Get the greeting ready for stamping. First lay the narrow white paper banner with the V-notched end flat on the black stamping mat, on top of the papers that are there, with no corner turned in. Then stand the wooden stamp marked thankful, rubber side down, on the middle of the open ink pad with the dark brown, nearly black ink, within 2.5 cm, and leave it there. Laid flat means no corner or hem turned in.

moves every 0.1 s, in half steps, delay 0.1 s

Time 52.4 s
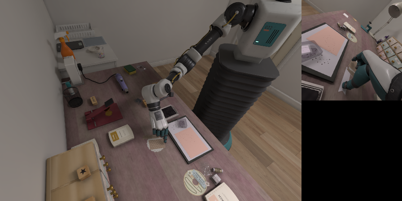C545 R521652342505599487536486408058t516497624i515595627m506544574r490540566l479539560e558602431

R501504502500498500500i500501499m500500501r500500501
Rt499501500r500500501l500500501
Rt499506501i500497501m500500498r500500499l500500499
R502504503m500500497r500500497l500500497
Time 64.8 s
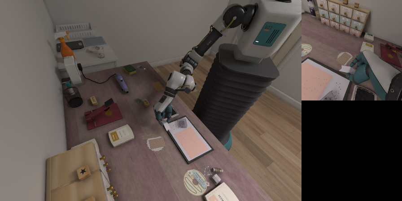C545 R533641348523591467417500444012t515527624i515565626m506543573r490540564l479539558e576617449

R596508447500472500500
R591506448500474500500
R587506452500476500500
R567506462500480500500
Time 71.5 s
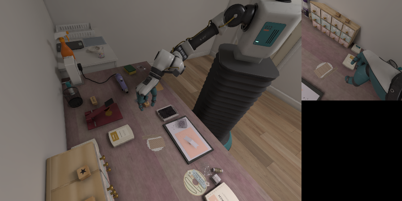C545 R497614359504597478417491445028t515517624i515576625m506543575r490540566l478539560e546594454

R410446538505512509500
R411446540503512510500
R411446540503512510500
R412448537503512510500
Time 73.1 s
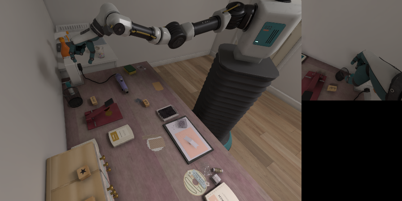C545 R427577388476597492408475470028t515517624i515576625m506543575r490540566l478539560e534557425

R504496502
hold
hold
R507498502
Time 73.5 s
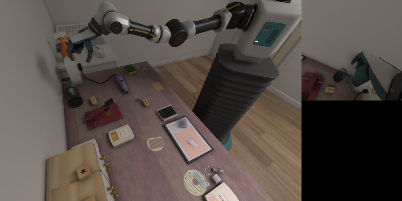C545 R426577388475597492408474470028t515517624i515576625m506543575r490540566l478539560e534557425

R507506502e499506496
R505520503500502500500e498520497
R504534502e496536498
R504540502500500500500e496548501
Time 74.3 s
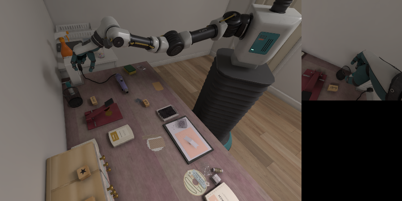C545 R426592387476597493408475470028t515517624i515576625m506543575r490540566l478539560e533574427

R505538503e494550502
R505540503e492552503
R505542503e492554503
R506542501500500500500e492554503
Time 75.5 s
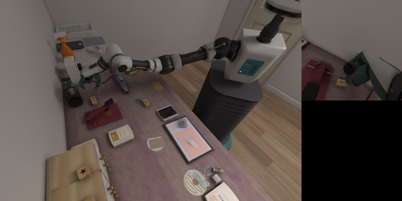C545 R426619387476597493408475470028t515517625i515576625m506543575r490540566l478539560e528609433

R504534505e492546512
R505528503e490542510
R505516503498500501500e491536507
Re494520505
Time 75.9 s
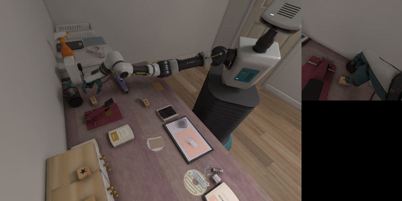C545 R427627388476597493408475470028t515517625i515576625m506543575r490540566l478539560e526617436

R504494505
hold
hold
hold
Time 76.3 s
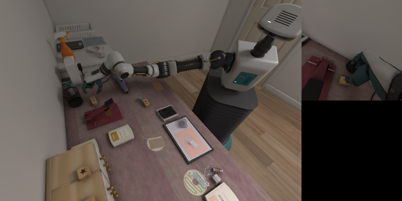C545 R427626388475597492408474470028t515517624i515576625m506543575r490540566l478539560e526617437

hold
R497518515499492498500
R492538532500486497500
R486552547501482494500
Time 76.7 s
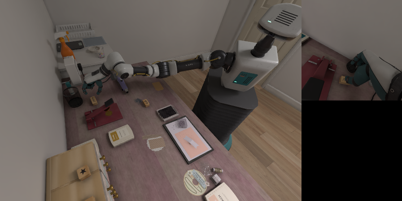C545 R426629389476597491409475467028t515517625i515576625m506543575r490540566l478539560e525616441

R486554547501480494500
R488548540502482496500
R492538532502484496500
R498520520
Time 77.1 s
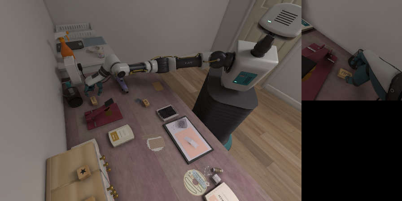C545 R422640398481598490413478455028t515517625i515576625m506543575r490540566l478539560e525614445

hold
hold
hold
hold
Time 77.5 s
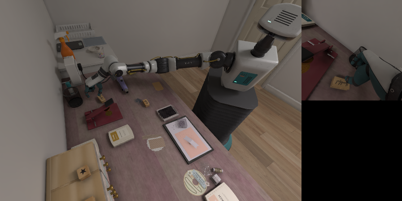C545 R422642399482598490414479453028t515517625i515576625m506543575r490540566l478539560e525614445

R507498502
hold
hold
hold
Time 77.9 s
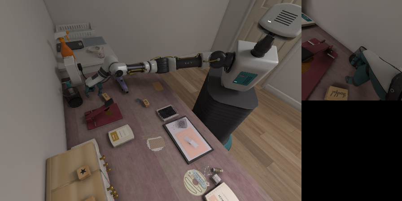C545 R422642399482598490414479453028t515517625i515576625m506543575r490540566l478539560e525614445

R515496506510496500500t500499500i500501500
R524498511520494499500
R534498514528492500500
R541498516534490498500
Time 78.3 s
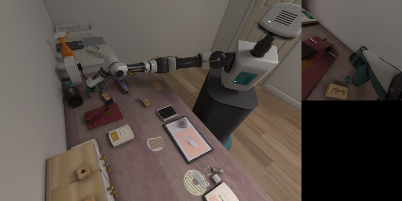C545 R424643400483598498415484449029t515516624i515577625m506543575r490540566l478539560e525613448

R544498516537490499500
R544500516537490499500
R542502518537490499500
R539500517536490497500
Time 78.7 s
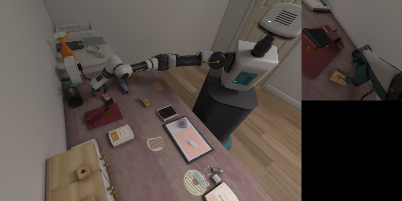C545 R431643404483596522419499441029t515516624i515577625m506543575r490540566l478539560e525611452

R534500514529492498500
R527500512520494499500
R517498509510496500500
hold
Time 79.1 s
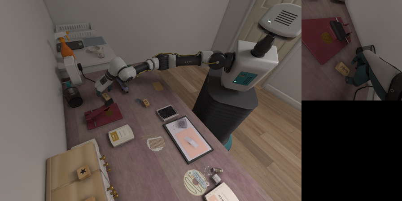C545 R437644406482590539423512438029t515516624i515577625m506543575r490540566l478539560e526610454

hold
hold
hold
R505510503
R504524502
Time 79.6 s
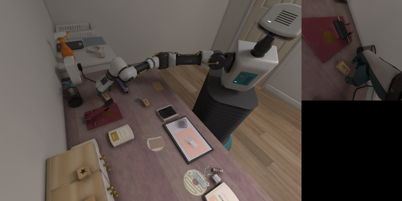C545 R437644406482590539423512437029t515516624i515577625m506543575r490540566l478539560e526610454

R504530502
R504524502
R505520503
R507518505
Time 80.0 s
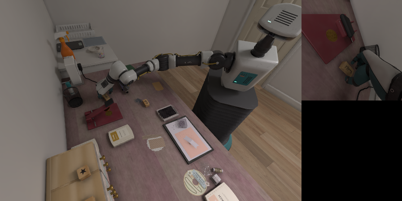C545 R437650406482590539423512437029t515516624i515577625m506543575r490540566l478539560e526613453

R507510505
hold
hold
Rt501506500i500496500
hold
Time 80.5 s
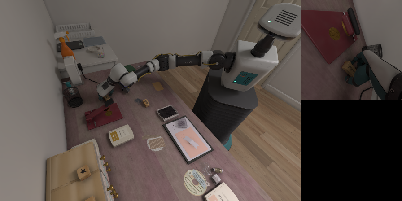C545 R437652406482590539423512437029t515516624i515577625m506543575r490540566l478539560e526613454

Ri500496500
Rt500505500i500496500
Rt500504500i500496500
Rt500504500i500496500
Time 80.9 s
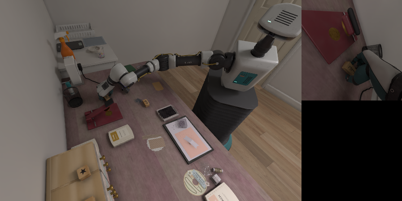C545 R437652406482590539423512437020t515523625i515572625m506543575r490540566l478539560e526613454

Rt500504500i500496500
Rt500505500i500496500
Rt500505500i500496500
Rt500501500i500499500
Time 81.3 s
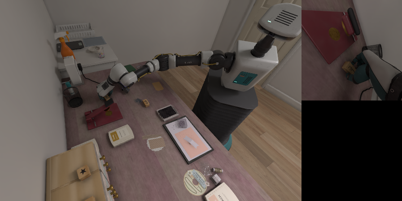C545 R437652406482590539423512437014t515527625i515568626m506543574r490540566l478539560e526613454

Rt500505499i500495499m500500499r500500499l501500499
Rt500507498i501493498m500500497r500500497l501500497
R505492503
R504480502t500508498i501492498m500500497r500500497
R504464502m500500497r500500497l500500498
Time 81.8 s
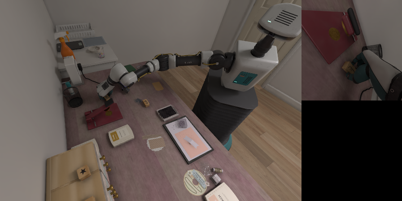C545 R437652406482590539423512437012t515528625i516567625m506543572r490540563l479539557e526613453

R504452502m500500497l500500498
R505446503m500500497r500500497l500500498
R507464502t501508498m500500497r500500497l500501498
R505482503
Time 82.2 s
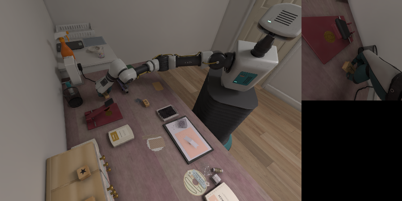C545 R437643406482590539423512437012t515528624i515567625m507543568r491540560l479540555e526613451

Rm500500497r499501498l500501498
hold
hold
Rm500501499r500502499
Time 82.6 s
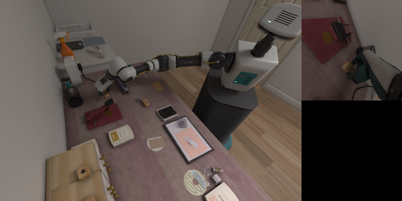C545 R437643406482590539423512437012t515528624i515567625m507544564r490542557l478541553e526613451

hold
R505488503
R505474503e505500483
R505458503e507492477
R507444505498500501500e509482473
R507446505e508480468
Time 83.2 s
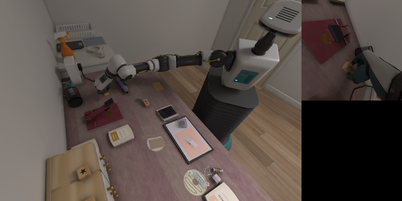C545 R436637406482590539423511437013t515528624i515567625m507544564r490542557l478541553e526611448

R505450503e508476468
R504454502e509472470
R504458502e510468474
R504454502e509462475
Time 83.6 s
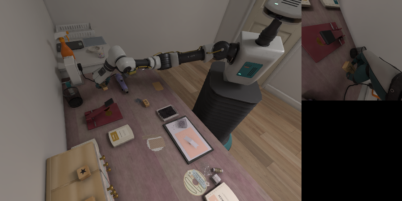C545 R437627406482591538423511437013t515528624i515567625m507544564r490542557l478541553e528604443

R505454503e510460477
R505456503e508460478
R504456502e508458478
R506458501e508458478
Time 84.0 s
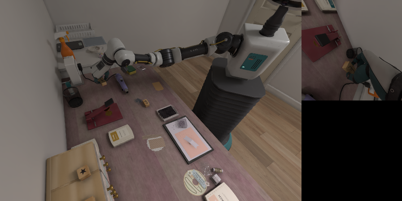C545 R437618406482591538423511437013t515528624i515567625m507544564r490542557l478541553e530596439

R504456502e508456481
R504460502e508456481
R504458502e508454481
R504458499501500502500e508452481
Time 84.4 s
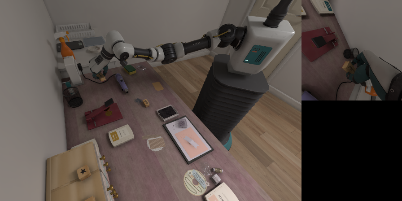C545 R437610406482591538423512437013t515528624i515567625m507544564r490542557l478541553e531587437

R506460501e508450484
R504466502e509450485
R504474502500500500500e506460488
R504488502
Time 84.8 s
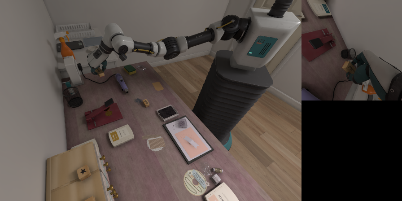C545 R436603406482590539423512437013t515528624i515567625m507544564r490542557l478541553e533577435

hold
hold
R504492502500500500500
hold
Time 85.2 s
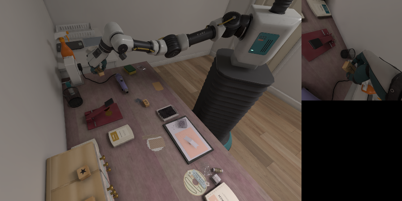C545 R436603406482590539423512437013t515528624i515567625m507544564r490542557l478541553e533577434

hold
R529502495
R556514486500498500500
R578524479
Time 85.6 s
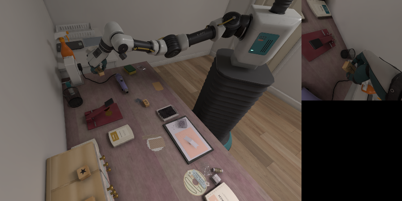C545 R440604405482590539423512437013t515528624i515567625m507544564r490542557l478541553e533582440

R590528475500496500500
R599532470500496500500
R604534466500496500500
R605534465
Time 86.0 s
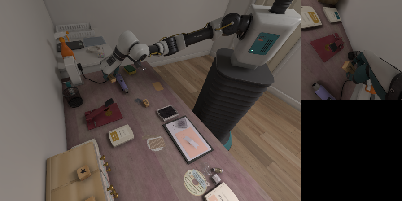C545 R457611399480590540425512435013t515528624i515567625m507544564r490542557l478541553e535586456

R605534468499498498500
R603534469499496498500
R602536470499496498500
R601536473499494498500
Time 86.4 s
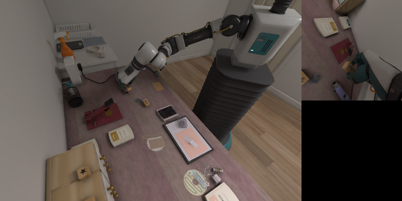C545 R478619392479590539426512433013t515528624i515567625m507544564r490542557l478541553e539593461

R603536475502492499500
R603536479502490499500
R605538478500490500500
R605538481500490500500
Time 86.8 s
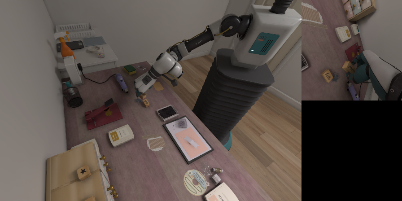C545 R499627387477590538431512429013t515528624i515567625m507544564r490542557l478541553e549608458

R603538482500490500500
R602538483500490500500
R602538483502490499500
R593532485502492499500
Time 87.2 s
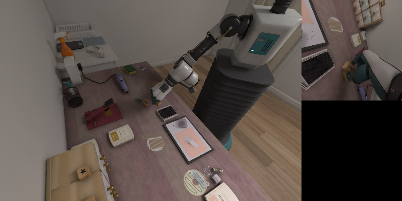C545 R520636383474590536436512424013t515528624i515567625m507544564r490542557l478541553e571625451

R577526488500492500500
R552522492
R532520495
R514520499500498497500
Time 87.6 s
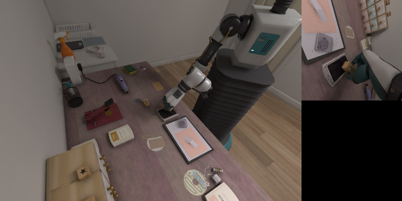C545 R533642380473590535439512421013t515528624i515567625m507544564r490542557l478541553e587632447

R507520499
R504520499500500500500
R504518499
R503512500
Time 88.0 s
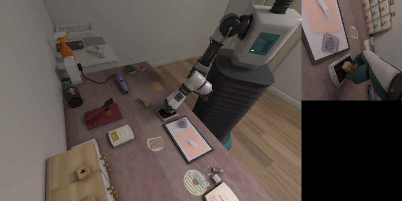C545 R535647380473590534440512421013t515528624i515567625m507544564r490542557l478541553e590633448

hold
hold
hold
Rt500504499i500496499
Rt500501500i500499500
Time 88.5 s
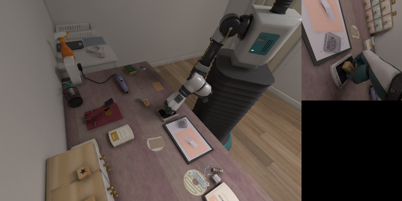C545 R535648380473590535440512421013t515528624i515567625m507544564r490542557l478541553e590633449

Rt500498500i500502500
Rt500496500i500504500
Rt500489500i500509500m500500502r500499502l500500501
Rt500489500i500510500m500499505r500499504l500500503
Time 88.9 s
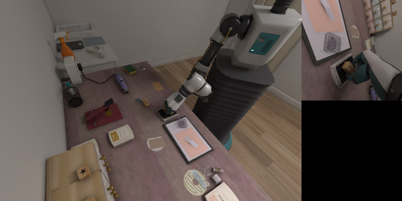C545 R535648380473590535440512421017t515525624i515570625m507544564r490542557l478541553e590633449

Rt500492500i500506500m500499507
Rm500499507l500500503
Rr500500502
Rm500500503r500500502l500500502
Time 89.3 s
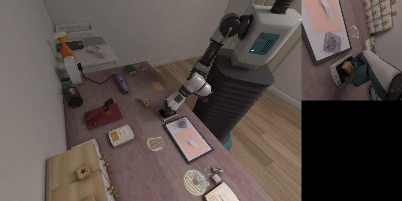C545 R535648380473590535440512421030t515516624i515578625m507543572r490541561l478541556e590633449

R503486500r500500502
R502466499r500500502
R501444494r500500502
R497424487l501499501
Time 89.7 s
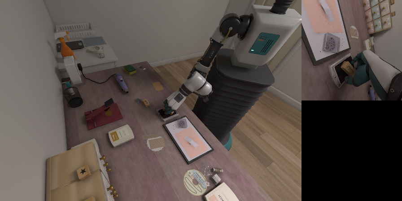C545 R534644380473590535440512421030t515516624i515578625m507543574r490541564l478541558e588632446

R495416481r500500502
R495420478r500499501
R496442482r500499501l500499501
R500470490
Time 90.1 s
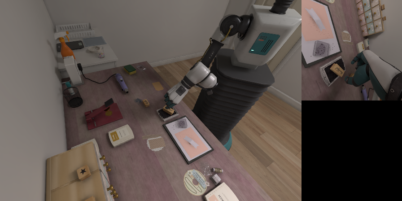C545 R533629376473590534440512421030t515516624i515578625m507543574r490541565l479540559e583629435

hold
R504496502
hold
hold
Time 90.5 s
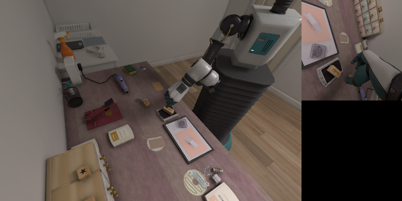C545 R533627375473590535440512421030t515516624i515578625m507543574r490540566l478539559e583629434

hold
hold
hold
hold
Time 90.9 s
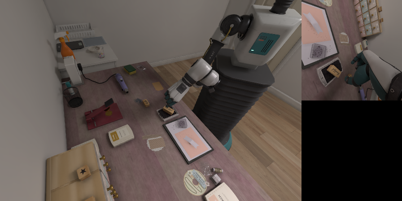C545 R533627375473590535440512421030t515516624i515578625m507543574r490540566l478539559e583629434

hold
hold
hold
hold
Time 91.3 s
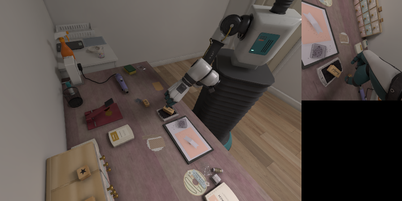C545 R533627375473590535440512421030t515516624i515578625m507543574r490540566l478539559e583629434

done
